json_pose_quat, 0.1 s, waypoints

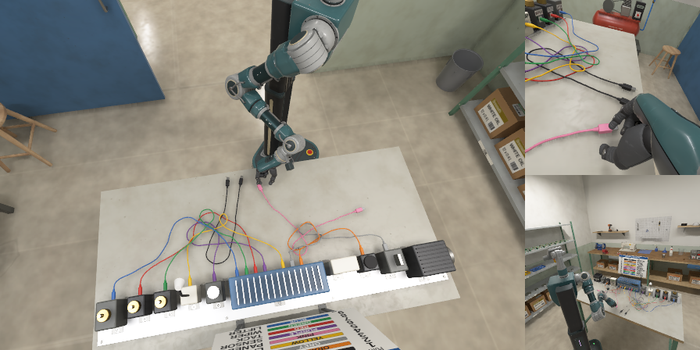R 80 -441 39, 20 -36 -91, -88 -47 0, 15, tips 15 26 125, 15 68 126, 6 44 74, -10 40 66, -21 38 59. Base. Camera 277 -820 1142, -19 34 -92, 86 51 1
{"arm": {"position": [0.080, -0.441, 0.039], "rotation": [0.105, 0.840, -0.502, 0.180], "gripper": 0.015, "thumb": [0.015, 0.026, 0.125], "index": [0.015, 0.068, 0.126], "middle": [0.006, 0.044, 0.074], "ring": [-0.010, 0.040, 0.066], "little": [-0.021, 0.038, 0.059]}, "base": [0.000, 0.000, 0.000]}

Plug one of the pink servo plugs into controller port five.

{"arm": {"position": [0.078, -0.447, 0.044], "rotation": [0.053, 0.862, -0.472, 0.177], "thumb": [0.015, 0.025, 0.124], "index": [0.015, 0.067, 0.125], "little": [-0.021, 0.039, 0.059]}, "base": [0.000, 0.000, 0.001]}
